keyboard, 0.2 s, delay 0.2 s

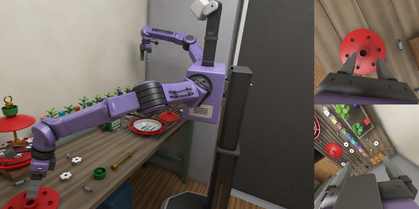R -81 209 1617, 0 100 0, -54 0 84, 94. L -390 512 550, -30 95 -13, -41 0 91, 56. Base. Camera 1381, 2 33 94, 100 -5 0

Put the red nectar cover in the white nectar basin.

-
